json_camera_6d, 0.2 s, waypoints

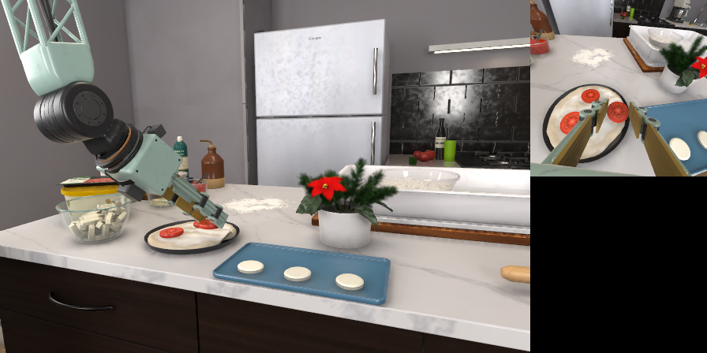R -126 84 784, 50 53 69, 78 8 -62, 51. Base. Camera 286, -2 -99 -17
{"arm": {"position": [-0.126, 0.084, 0.784], "rotation": [0.383, -0.843, 0.377, 0.779, 0.076, -0.622], "gripper": 0.051}, "base": [0.000, 0.000, 0.000]}

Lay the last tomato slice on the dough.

{"arm": {"position": [-0.145, 0.104, 0.800], "rotation": [0.379, -0.838, 0.391, 0.801, 0.086, -0.592], "gripper": 0.050}, "base": [0.000, 0.000, 0.000]}
